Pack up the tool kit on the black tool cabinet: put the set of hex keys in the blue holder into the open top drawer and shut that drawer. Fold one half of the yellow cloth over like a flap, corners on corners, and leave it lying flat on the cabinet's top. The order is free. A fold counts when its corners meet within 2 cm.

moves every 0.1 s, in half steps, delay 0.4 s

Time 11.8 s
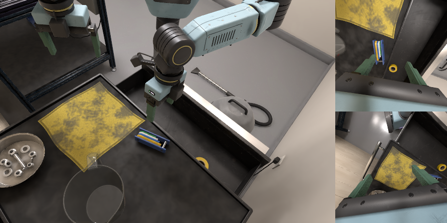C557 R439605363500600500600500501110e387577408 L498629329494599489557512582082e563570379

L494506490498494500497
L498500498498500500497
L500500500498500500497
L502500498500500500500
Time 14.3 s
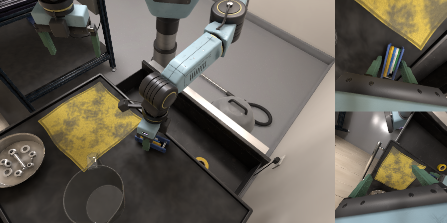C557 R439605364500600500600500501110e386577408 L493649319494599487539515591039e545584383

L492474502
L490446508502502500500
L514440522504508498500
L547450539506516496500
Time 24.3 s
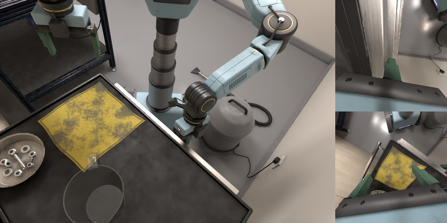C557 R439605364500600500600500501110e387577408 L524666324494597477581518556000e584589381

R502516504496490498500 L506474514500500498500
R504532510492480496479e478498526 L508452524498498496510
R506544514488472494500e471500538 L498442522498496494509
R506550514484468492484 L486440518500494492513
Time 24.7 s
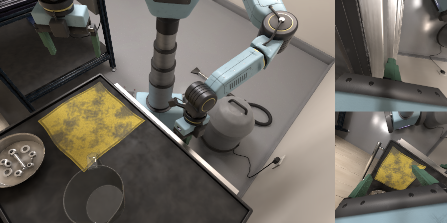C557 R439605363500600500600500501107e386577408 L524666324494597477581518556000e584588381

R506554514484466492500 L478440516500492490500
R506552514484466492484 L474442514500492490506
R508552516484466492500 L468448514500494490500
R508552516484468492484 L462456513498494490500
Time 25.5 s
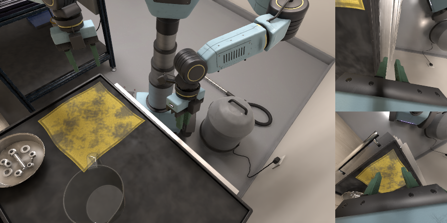C557 R442626369514597482589496546042e377582424 L517643332508596474577511562021e579574379

R506536512488476494500 L444498503498494492500
R504524508492484496500 L442500503498494492500
R502512504 L444500503498494490500
L446500503498494492500
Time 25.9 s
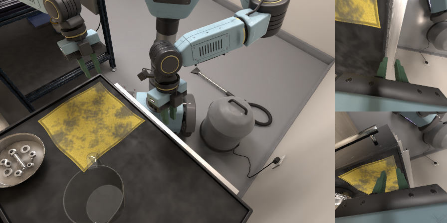C557 R444637372523594476575499566020e374584432 L506640333516595474574506567021e564573379

R500500500500500500500 L448500503498494492500
L456500503498496494500
L476500502
hold
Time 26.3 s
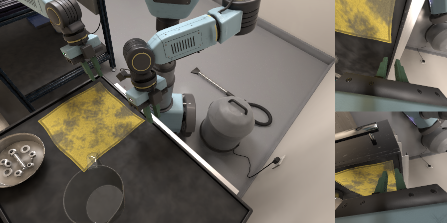C557 R444640374526593474570500571020e373585435 L492640334524593474571501571021e547575382

L502498498500500500500
hold
L498500500
R500506500 L498506500
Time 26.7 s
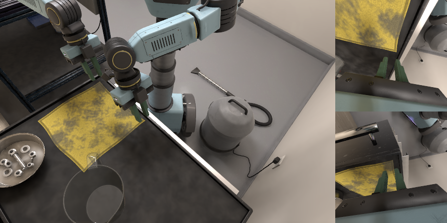C557 R444640374526593474570500572020e373585435 L487640335527593473570500571021e538576385

R500522500500500498500 L494524500
R500534498 L492540500
R500536496 L496542500
R506528496 L502532498
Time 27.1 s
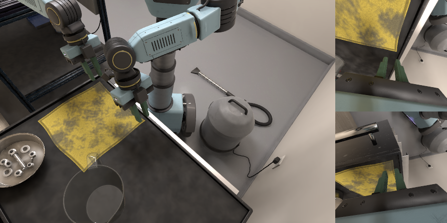C557 R444641374526593474570500572020e373585435 L487640335527593474570500571021e538577385

R504518498 L504518500
L504508502
R500502500 L504504502500500500497
L502504500500500498509
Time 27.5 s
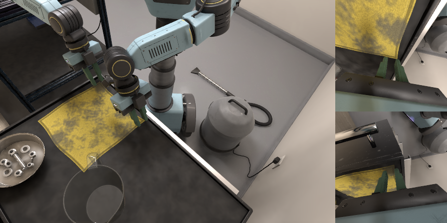C557 R445648373527593474570500572020e373587434 L486649334527593474570500571021e535581386

L502504500
hold
hold
hold
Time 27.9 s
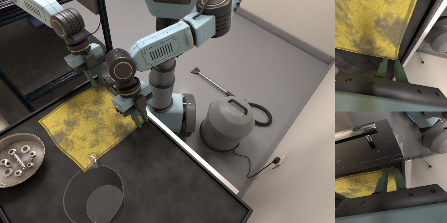C557 R445649373527593474570500572020e374587434 L487649335527592473570500571020e536582386

hold
R500502498
R500504498 L502506500
R502506498
R502506498
R502506498
hold
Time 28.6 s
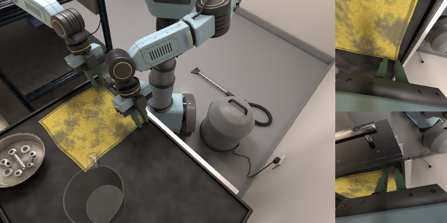C557 R445649373527593474570500572020e374588434 L487649335527592473570500571020e536582386

R500508500 L502508500502500500500
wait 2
R500506500500500500490 L502508500502500500490
R500506500500500500490 L502508500502500500490
R500508500502500500490 L502508500502500500492
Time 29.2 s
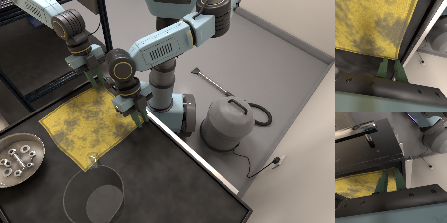C557 R445649372527592473570500572020e374588433 L487649335527592473570501571020e536582386

R500508500502500500495 L500508500500500500495
R500506500502500500495
hold
hold
hold
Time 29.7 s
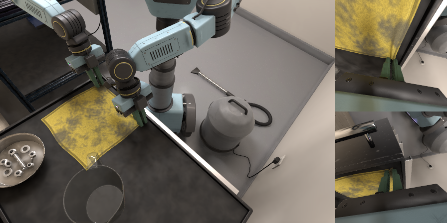C557 R445649372527592473570500572003e374588433 L487649335527593473570501571003e536582386

hold
hold
hold
hold
hold
hold
L502508500502500500500
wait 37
R504496506 L504496504
R508482512502500502500 L508482510502498498500
R512462516 L514462514
R516448520 L516448518
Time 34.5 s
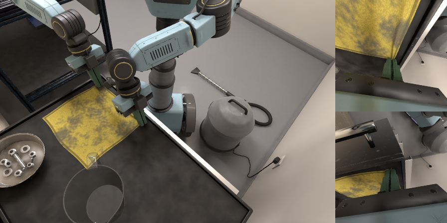C557 R445649372527592473570500572002e374588433 L487649335527593473570501571003e536582386

R520442522 L518440520
R522440522 L520438520
R520442522 L520438518
R518446522 L518444518502500500500
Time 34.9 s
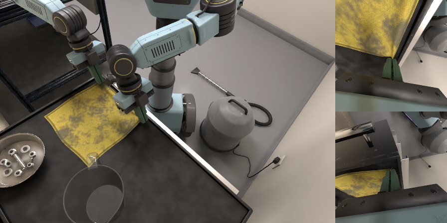C557 R448643375527593474570500571002e374586433 L489643337528593474569500572002e541576384

R514458518 L512456516
R510472510 L508470508500500500500
R498486496500500502500 L498486496498500502500
R486496484 L486498486496502504500
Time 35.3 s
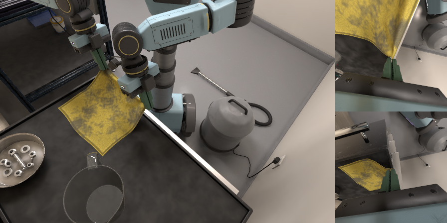C557 R452631380527593474570500571002e374584431 L493630341527593474569500572002e549567382

R474504472498500504500 L474506474494502506500
R463510463496500506500 L465510465492502506500
R459516457496502506500 L461518459490502508500
R459520457496502506500 L461522459490502510500
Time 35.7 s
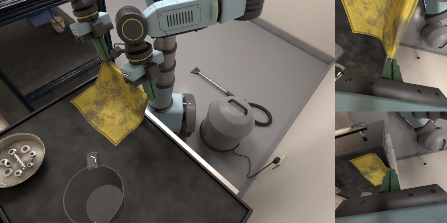C557 R453625380526593474570501571002e374583430 L494625342526593473570501572002e550565382

R465522465496502504500 L467522465490502510500
R474520472496502504500 L474520472492504508500
R486512484 L486512484
hold
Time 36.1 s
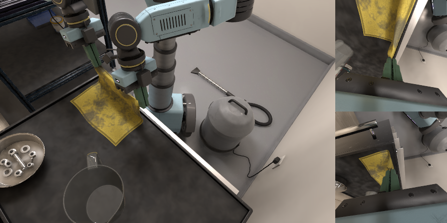C557 R445628372522593472570505571002e374583432 L486627334520592468570509570002e542569384

L502500498498500500500
hold
L500498500
hold
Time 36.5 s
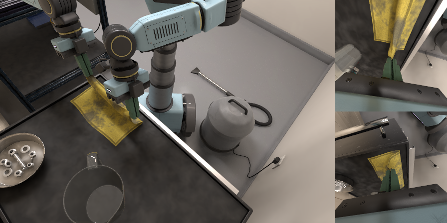C557 R441631367520593470571508570002e374584432 L482631329516592464571515569002e539571384

hold
hold
hold
R490508490498500502500 L492510490496500504500
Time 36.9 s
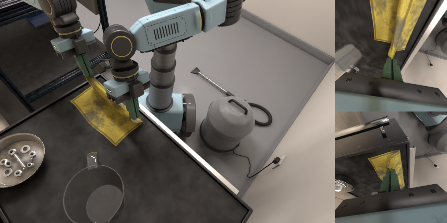C557 R441631367520593469571508570002e374584432 L482630329516592463571516568002e540571384

R482516478496500504500 L482518482492502508500
R478526472496500506500e500500498 L476526476490502510500
R478532470496500506500e502488492 L474530472488502510500
R478532470494502506500e500476492 L474534474488504510500
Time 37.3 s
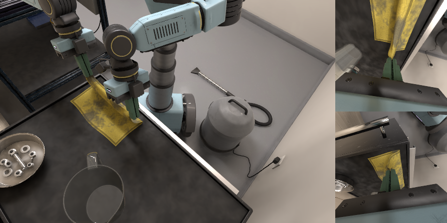C557 R440632367519593469571509570002e373584432 L481631328514591462571517568002e539572384

R476534472e502474490 L478536476490504510500
R480532476496502504500e502480490 L482534478490502508500
R484530482e504486488 L484532484492502506500
R488524488498500502500 L486524488e484532510
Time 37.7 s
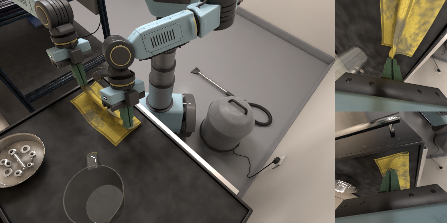C557 R435638361515593466571514569002e374581431 L476638323507589455571528565002e536577386

R492518492 L492516492498500502500e492534510
R496510498500500502500 L498510496e500522506
L502504498
hold
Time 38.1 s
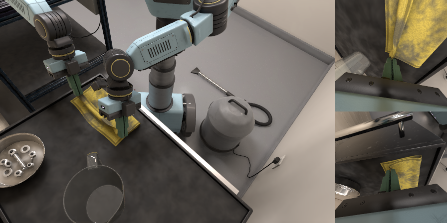C557 R431645356513592464571517569002e374578429 L472645319502587450570534562002e533583388

R500500500
R500500500500500500518 L500500500500500500518
hold
hold
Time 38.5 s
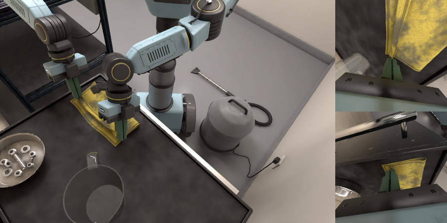C557 R430646356512592464571518569002e375578429 L472645319502587450570535563002e532586388

hold
R500498500500500500508 L498496500500500500508
R498484496e500474498 L496484498e500512504
R494472494e502450496 L498476496e500512502
R494476496e502460498 L502484496e504502502
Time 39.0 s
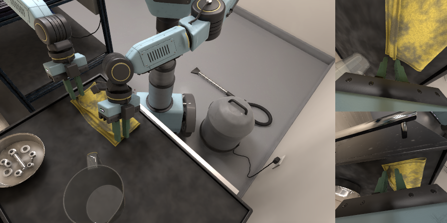C557 R431646356512592464571518569020e375578429 L472645319502587450570535563020e532586388

Re502484498
hold
hold
hold
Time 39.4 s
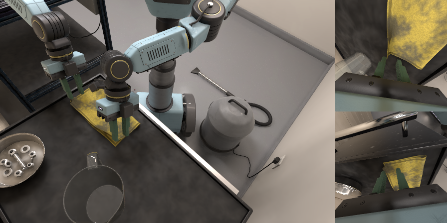C557 R430642355512592464571518569028e375572428 L471642319502587450570535563028e532587388

R500476502500508496511 L490498494496504510491
R496456506502516492519 L480496486492506520480
R496450514504518490500 L476496480488508526500
R498450520504518490511 L472496478488508530491
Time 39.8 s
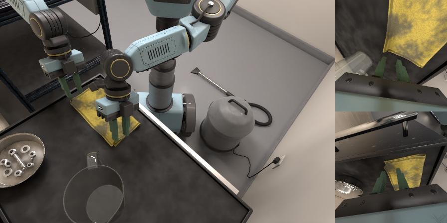C557 R430642355512592464571517569028e375571428 L471642318502587450570535563028e532587389

R498450524502516490500 L476498480490508528500
R498452526502516490508 L480500484492506520500
R496452526504516490500 L480508486494504510500
R496454526504516490506 L480516486498500504500
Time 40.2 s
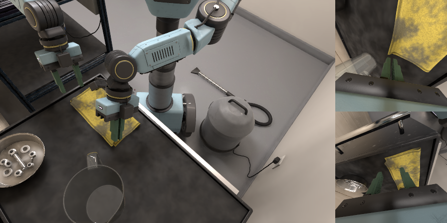C557 R429633357514592464579512561053e373570433 L467641315486583445566549557000e538589386

R498456524502516492500 L488520492
R498462522502514494500 L498520498500500500500
R500478514502508496500 L506516502
R500492504 L508512508
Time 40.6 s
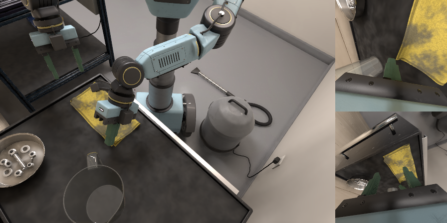C557 R429622363517592464586504550069e371571440 L462642312474577442562559552000e536591387

L508510510
L508508510
L506506506
L502502502
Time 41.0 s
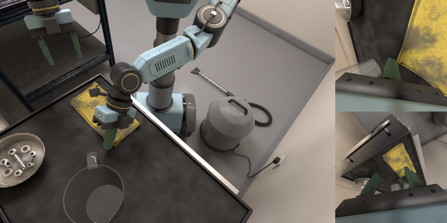C557 R429615367518591463590500543070e370571443 L462646312474577442561559552000e537593388

hold
hold
L496492492
L492484486
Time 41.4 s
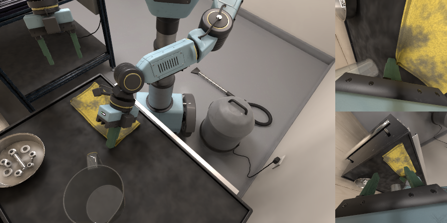C557 R429615367518591463590500543070e371571443 L463647313474577442561559552000e539594387

L494474492
L502468500502500500500
L514468508506500498500
L524476518510500494500
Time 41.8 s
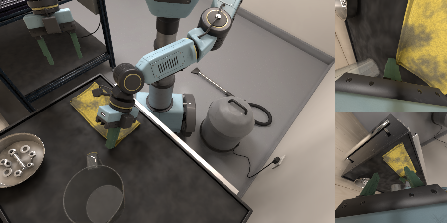C557 R429615367518591463590500543070e371571443 L462646312474578442561559552000e537593387

L526480524514500492500
L524484524514500492500
L516492516508500494500
L506498506
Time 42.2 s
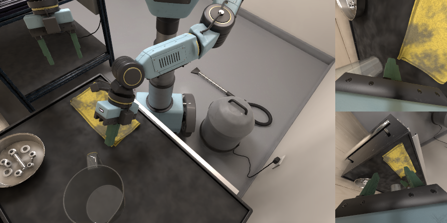C557 R429615367518591463590500543070e371571443 L465640313476580446563556555000e541589385

hold
hold
L516482506504500496516
L532462513508502492537
